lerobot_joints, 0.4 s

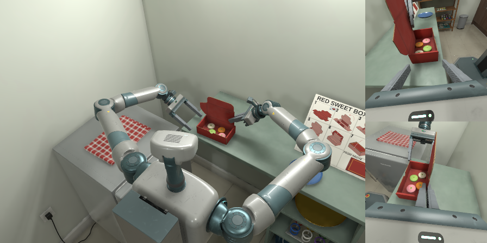R joints 95 20 -97 82 -49 45 -50, 664 121 91, -5 77 -64, 100 7 1, 4. L joints 91 68 -103 90 148 -62 95, 601 319 32, 6 -83 -56, -100 -8 0, 109. Torso joints 633. Base. Camera -424 -481 1316, 54 47 -70, 58 -81 -9
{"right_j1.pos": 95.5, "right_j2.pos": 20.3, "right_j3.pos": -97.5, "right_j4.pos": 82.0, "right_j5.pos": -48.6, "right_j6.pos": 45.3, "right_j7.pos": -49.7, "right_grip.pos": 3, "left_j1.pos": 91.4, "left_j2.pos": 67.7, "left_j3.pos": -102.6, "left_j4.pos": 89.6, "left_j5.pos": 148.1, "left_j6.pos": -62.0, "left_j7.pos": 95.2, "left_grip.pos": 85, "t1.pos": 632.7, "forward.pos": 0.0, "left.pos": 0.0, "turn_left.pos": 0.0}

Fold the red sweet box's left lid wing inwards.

{"right_j1.pos": 95.6, "right_j2.pos": 20.2, "right_j3.pos": -97.6, "right_j4.pos": 81.9, "right_j5.pos": -48.6, "right_j6.pos": 45.5, "right_j7.pos": -49.5, "right_grip.pos": 1, "left_j1.pos": 97.7, "left_j2.pos": 63.6, "left_j3.pos": -101.8, "left_j4.pos": 78.9, "left_j5.pos": 145.7, "left_j6.pos": -72.6, "left_j7.pos": 98.6, "left_grip.pos": 22, "t1.pos": 630.5, "forward.pos": 0.0, "left.pos": 0.0, "turn_left.pos": 0.0}
